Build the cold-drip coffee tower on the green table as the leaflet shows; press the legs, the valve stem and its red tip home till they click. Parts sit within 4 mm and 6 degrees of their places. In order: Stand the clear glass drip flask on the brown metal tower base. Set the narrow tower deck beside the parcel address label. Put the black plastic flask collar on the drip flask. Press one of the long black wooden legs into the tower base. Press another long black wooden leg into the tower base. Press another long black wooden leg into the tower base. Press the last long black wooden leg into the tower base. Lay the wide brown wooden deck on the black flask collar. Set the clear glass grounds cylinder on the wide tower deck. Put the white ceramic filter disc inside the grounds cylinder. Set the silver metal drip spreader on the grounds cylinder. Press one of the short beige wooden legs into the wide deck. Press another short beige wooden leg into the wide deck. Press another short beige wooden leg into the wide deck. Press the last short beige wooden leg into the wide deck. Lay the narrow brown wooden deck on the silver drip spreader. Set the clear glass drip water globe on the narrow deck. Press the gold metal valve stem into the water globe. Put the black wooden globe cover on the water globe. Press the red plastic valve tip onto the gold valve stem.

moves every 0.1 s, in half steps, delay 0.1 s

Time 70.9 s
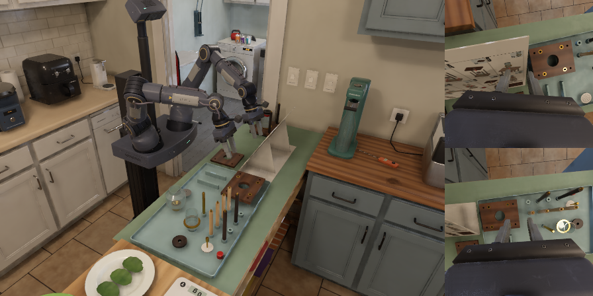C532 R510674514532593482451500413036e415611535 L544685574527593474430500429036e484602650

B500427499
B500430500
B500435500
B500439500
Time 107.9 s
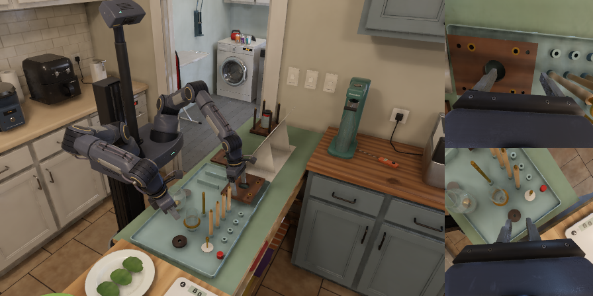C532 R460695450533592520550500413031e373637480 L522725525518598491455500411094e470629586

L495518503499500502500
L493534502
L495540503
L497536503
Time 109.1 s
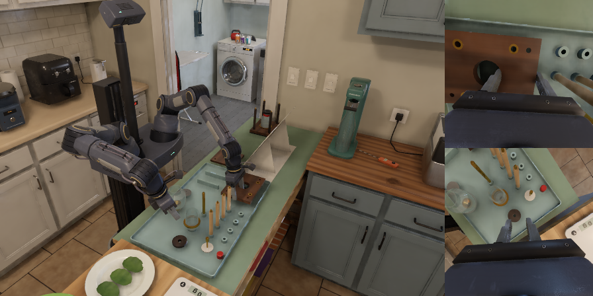C532 R460695450533592520550500413031e373637480 L521734525517598491454500411071e472634584

L499498504500500500490
L499498504500500500490
L499498504500500500490
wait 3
L499498502
hold
hold
L499476502
L499450504
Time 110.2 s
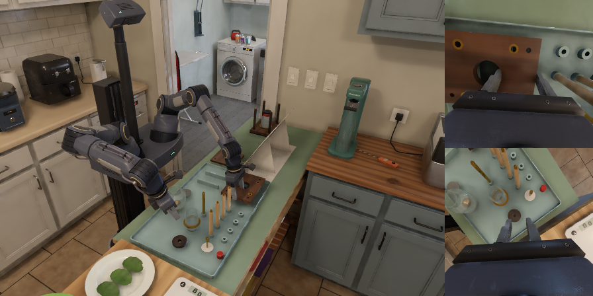C532 R460695450533592520550500413031e373637480 L521734525517598491454500411071e472634584

L499414502
L499392504
L499378502
L499378504
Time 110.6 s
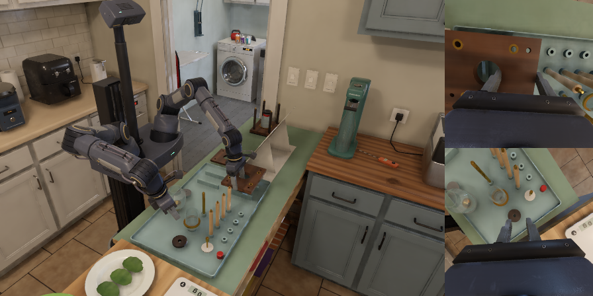C532 R460695450533592520550500413031e373637480 L521716525517598491454499411071e470626588

L499378504
L499380504
L499382504
L502384509
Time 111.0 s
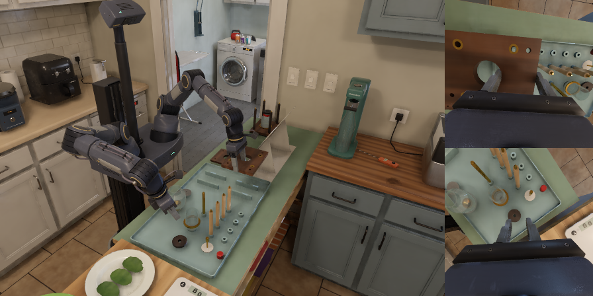C532 R460695450533592520550500413031e373637480 L521695525517598491454499411071e466618593

L506386524
L510396546
L519418574
L525444596
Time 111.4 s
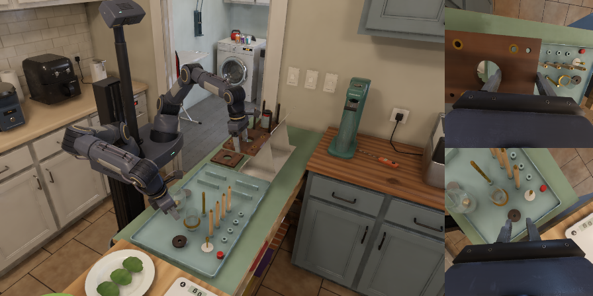C532 R460695450533592520550500413031e373637480 L522672529517598491454499411071e465613598

L530474610
L531492614
L531508614
L531514612
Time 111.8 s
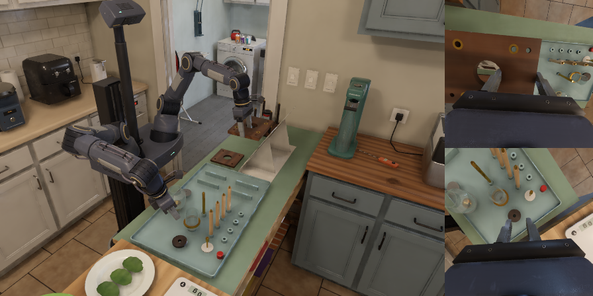C532 R460695450533592520550500413031e373637480 L529665553517598490454499411071e465603614

L531516612
L532516617501500498500
L531516614
L529518614
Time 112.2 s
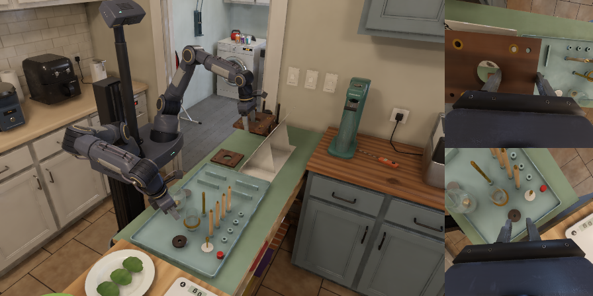C532 R460695450533592520550500413031e373637480 L536669575517598490454499411071e465599628

L531518614
L531516612
L531516612
L530518616
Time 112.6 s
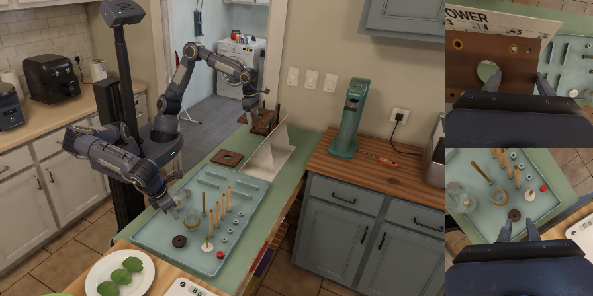C532 R460695450533592520550500413031e373637480 L541673595517598490454499411071e465597640

L529516612
L531516614502500499500
L531516614
L531518612
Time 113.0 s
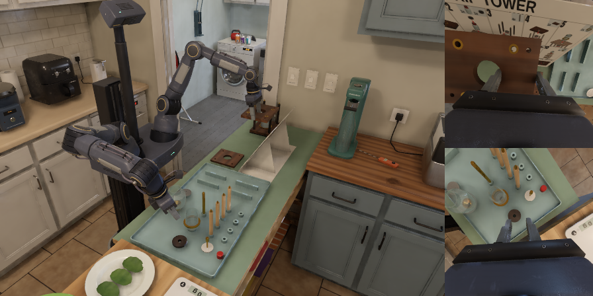C532 R460695450533592520550500413031e373637480 L548678621517598490453499412071e466597648

L531518612
L531516612
L531516612e527518514
L531518614
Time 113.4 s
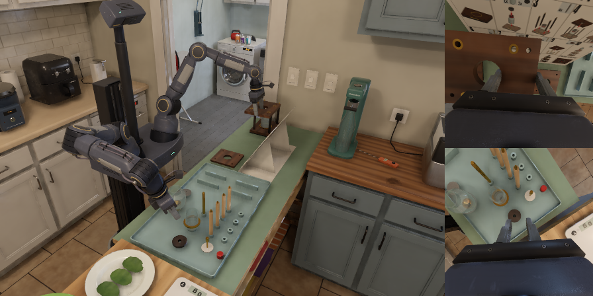C532 R460695450533592520550500413031e374637480 L555682644517598490453499412071e469600654

L529518612
L531516614502500499500
L531516614
L531516614
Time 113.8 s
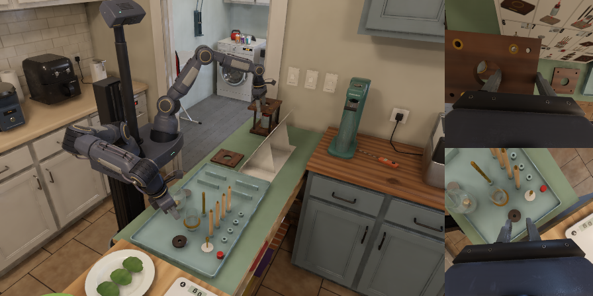C532 R460695450533592520550500413031e373637480 L562686666517598490453499412071e476605658

L531516612
L529516607
L523514589
L515508564
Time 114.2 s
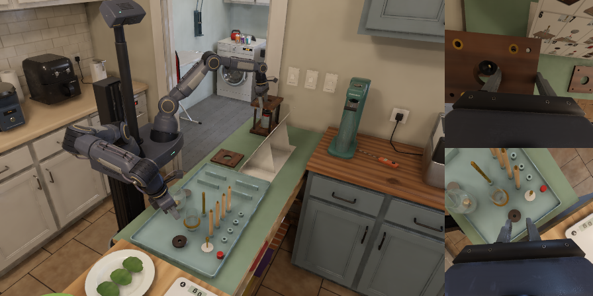C532 R460695450533592520550500413031e373637480 L567689686517598490453499412071e485615666

L507502535
L501498513
hold
L498496499
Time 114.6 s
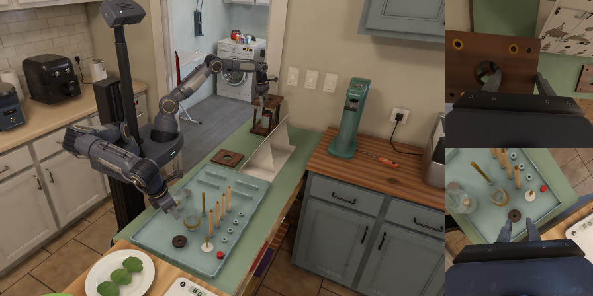C532 R460695450533592520550500413031e374637480 L569691695517598490453499412071e488621669

hold
hold
L498496499
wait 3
L497508497502502499500
L496520493
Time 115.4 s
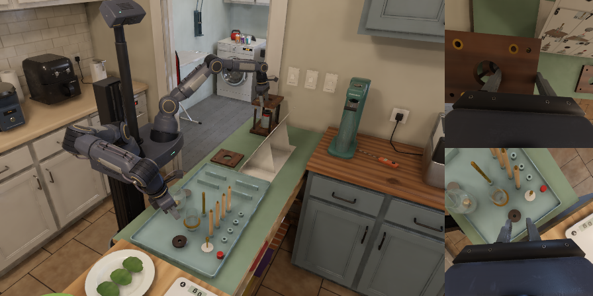C532 R460695450533592520550500413031e374637480 L570691695517598490453499412071e488620669

L496526493502502501500
L499522498
L499520502
L498516501
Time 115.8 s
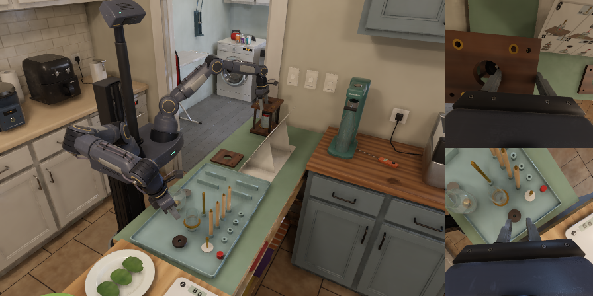C532 R460695450533592520550500413031e374637480 L569696694516598491452500412071e489621669

L498508501
hold
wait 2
L498498499
L498500499500500500516
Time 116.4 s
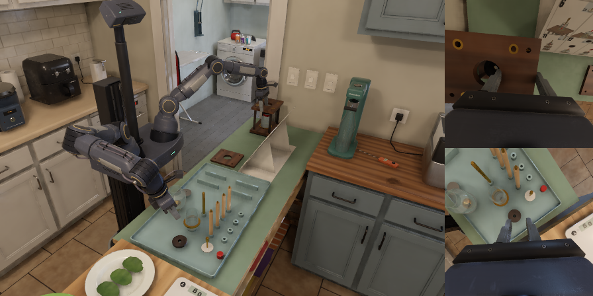C532 R460695450533592520550500413031e374637480 L570698694517598491452500412071e490622669

hold
L498500501
hold
L498496501
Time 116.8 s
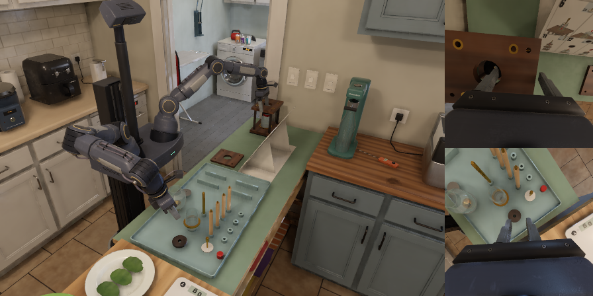C532 R460695450533592520550500413031e374637480 L570699694516598490452499412087e490622669

L498476499
L497452497
L489434480501504498500
L476430458499506498488
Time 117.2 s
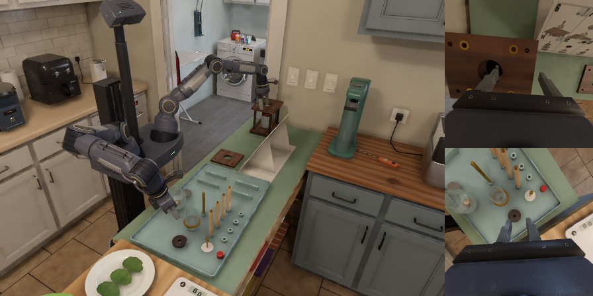C532 R460695450533592520550500413031e374637480 L569693693517598491452500412087e489621669

L464446426499510498500
L453472406498514499500
L451488393498516499500
L450490395499516498500
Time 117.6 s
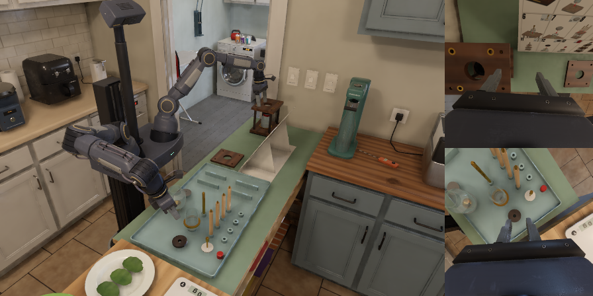C532 R460695450533592520550500413031e374637480 L562684677517598489445500417075e480610664

L449490391499516498500
L448492394498514499500
L447494392498514499500
L448496394498516499500
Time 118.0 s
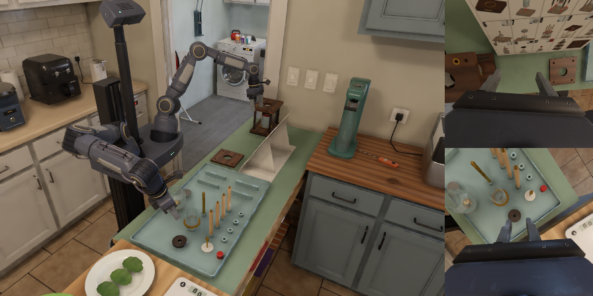C532 R460695450533592520550500413031e374637480 L552682655517598486437500423075e469601661

L449496393496516499500
L449498391496516499500
L449500393497516497500
L449502393499516498500
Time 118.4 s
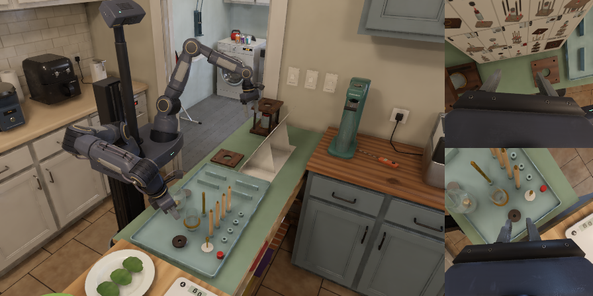C532 R460695450533592520550500413031e374637480 L542682633517597483428500430075e461597659

L448502394498516499500
L448502394496514499500
L450504395496514499500
L449506393496516499500
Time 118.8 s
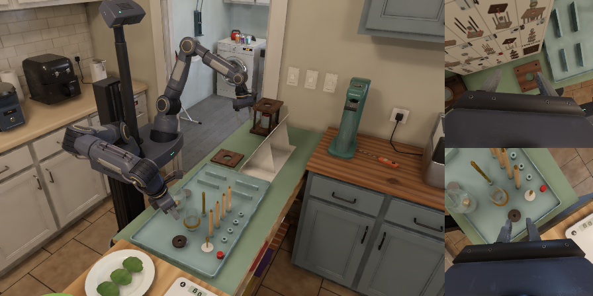C532 R460695450533592520550500413031e374637480 L532683611516596480421500438075e458595657

L450508395498516499500e506498462
L448510394498516499500
L450510395496516499500
L448512394496516499500
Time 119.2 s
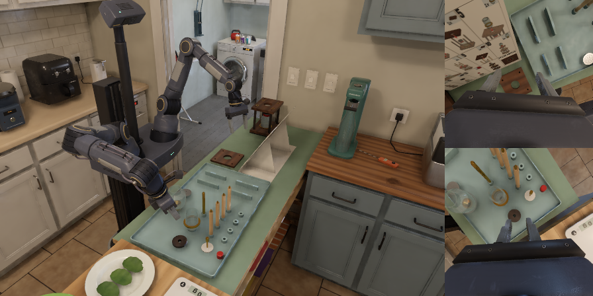C532 R460695450533592520550500413031e374637480 L522685589515596477415500447075e459595650

L450514397496514499500
L450514397497514497500
L448516394496516499500
L449516393496516499500
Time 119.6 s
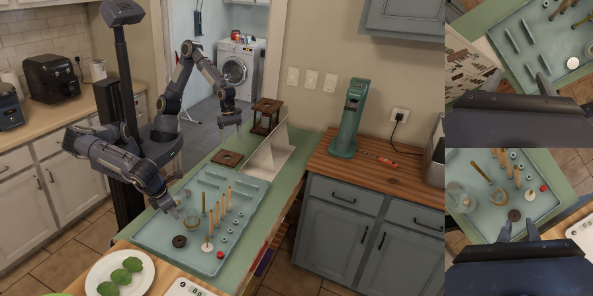C532 R460695450533592520550500413031e374637480 L512688567513596474410500457075e462595640

L451518397496514499500
L451518399496514499500
L450520397496516499500
L451520399498516499500
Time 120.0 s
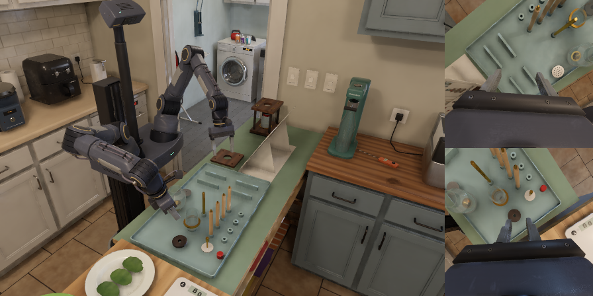C532 R460695450533592520550500413031e374637480 L503691547511595471406500465075e464599626

L450524397498516499500
L450524397496514499500
L451524399496514499500
L450526397496514499500
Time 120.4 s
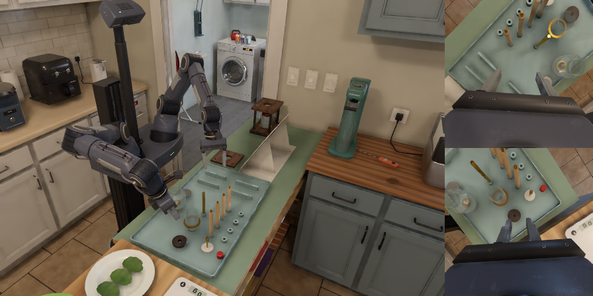C532 R460695450533592520550500413031e374637480 L492697523508595468403500476075e464605610

L451528397496516499500
L452528402496514499500
L452530402496514499500
L449532399496514501500
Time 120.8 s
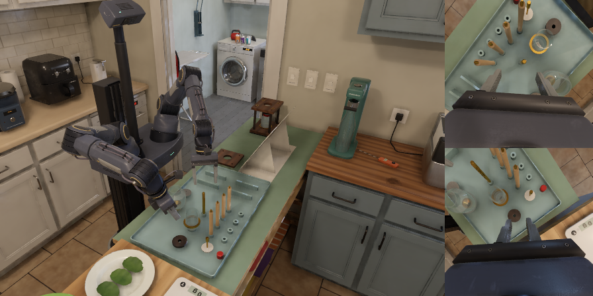C532 R460695450533592520550500413031e373637480 L482703502505594466401500487075e463615594

L453532400496514501500
L454532404494514498500
L463526423496512499500
L472520445496510499500
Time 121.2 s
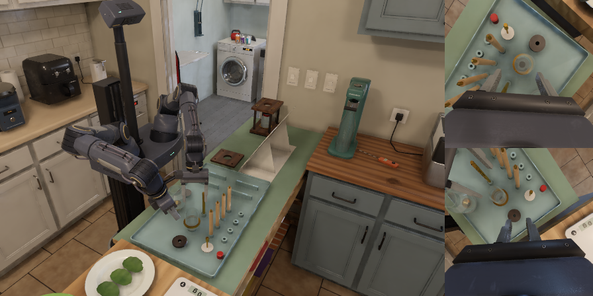C532 R460695450533592520550500413031e373637480 L473710481501593464400500497075e459630579

L487508473
hold
hold
hold
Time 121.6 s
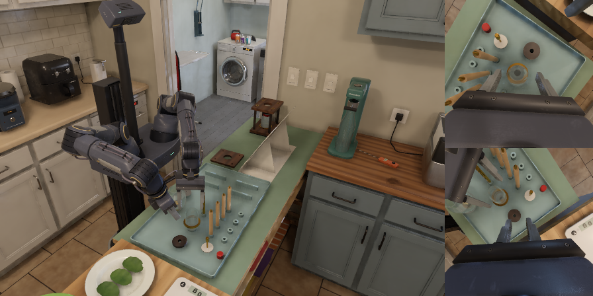C532 R460695450533592520550500413031e373637480 L470712476500593463400500500075e456638573

L499498502
hold
L499506502
L501520502
L503538503
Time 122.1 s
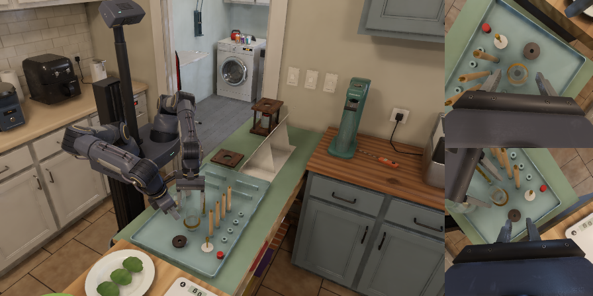C532 R460695450533592520550500413031e373637480 L470713476500593463400500500075e456638573

L503552503
L501554504
L499540504499498502500
L497522503
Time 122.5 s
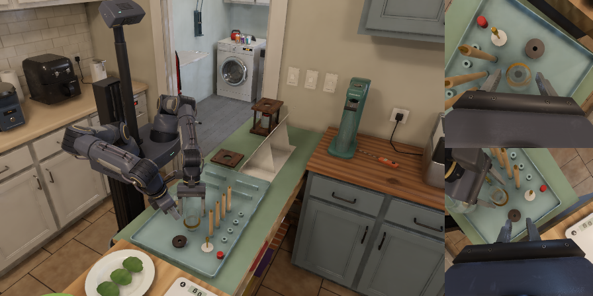C532 R460695450533592520550500413031e374637480 L471722476500593463400500500075e457643571

L498508501500500500500
L499500502
hold
L499498504500500500474
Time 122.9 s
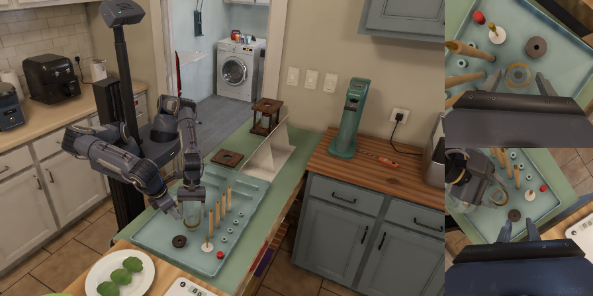C532 R460695450533592520550500413031e373637480 L471726475500593463400500499075e457644571

hold
hold
hold
hold
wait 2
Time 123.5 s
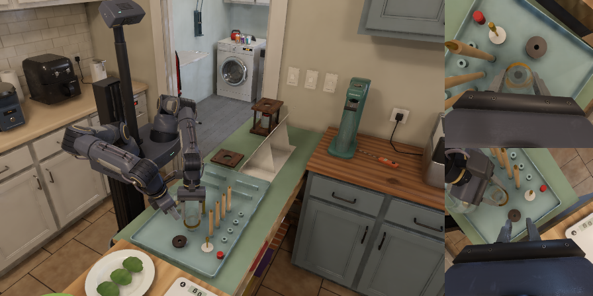C532 R460695450533592520550500413031e373637480 L471726476500593463400500499055e457644571

hold
L499498504500500500494
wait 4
L500498506
hold
hold
L499498504500500500500
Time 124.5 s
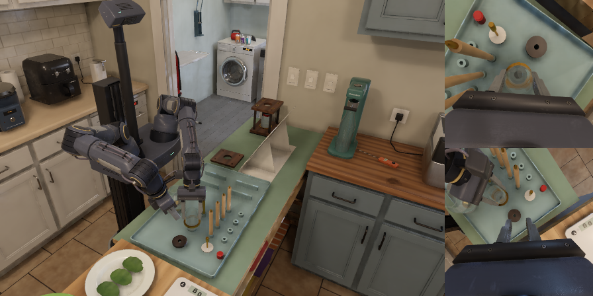C532 R460695450533592520550500413031e373637480 L471726476500593463400500499054e458644571

hold
L499494504
L499474504
L499446504
L500412506
L502392509
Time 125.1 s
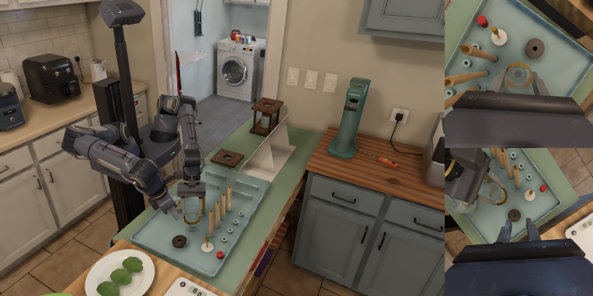C532 R460695450533592520550500413031e373637480 L471719476500593463400500499054e457642572

L509380521500496500500
L515386537500492500500
L527400561500486500500
L535418578500482500500
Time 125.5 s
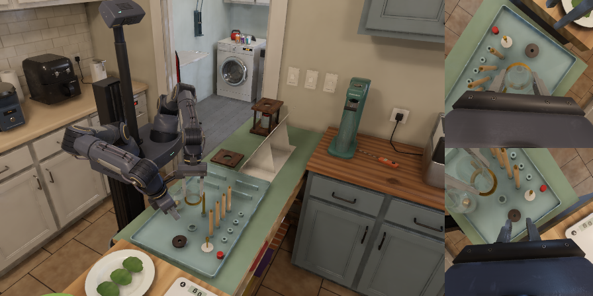C532 R460695450533592520550500413031e373637480 L473696481501593463400500496054e457630578

L543436593500480500500
L547454602500478500500
L551470609500476500500
L552478612500474500500
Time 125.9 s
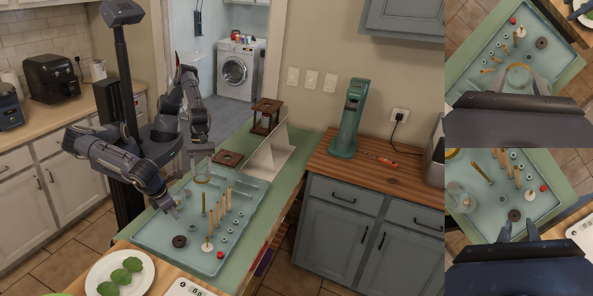C532 R460695450533592520550500413031e374637480 L482684499507593463402500481054e459613593

L550482611502476501500
L551484609502476501500
L550486611502476501500
L552486612500474500500
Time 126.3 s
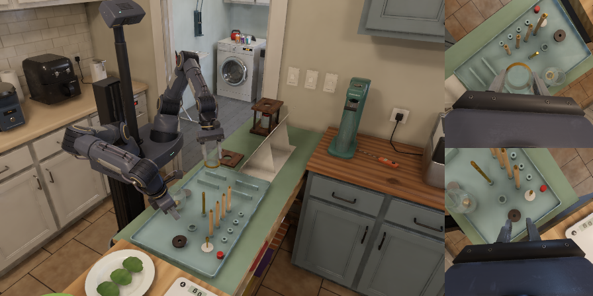C532 R460695450533592520550500413031e374637480 L491681519512593465406500466054e459602611

L552486612500474500500
L552486612500476500500
L552488614502476501500
L550488611502476501500
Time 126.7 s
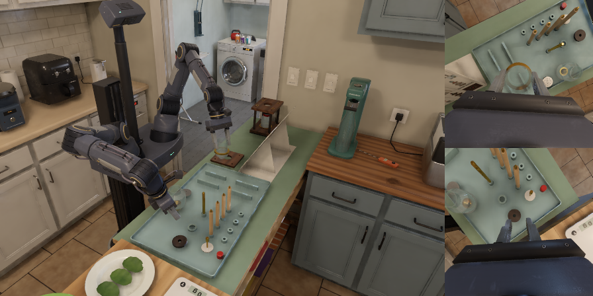C532 R460695450533592520550500413031e374637480 L503679544519593468415500448054e458596627

L550488611500474500500
L552488614500474500500
L550490611500476500500
L551490609500476500500
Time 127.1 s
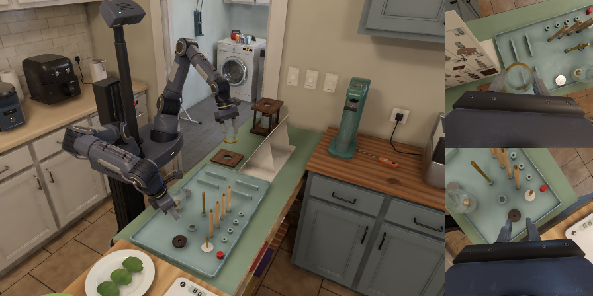C532 R460695450533592520550500413031e374637480 L514677567524593472425499434054e456593641

L552490614500474500500
L550490613500474500500
L550492611500476500500
L552492614502474501500
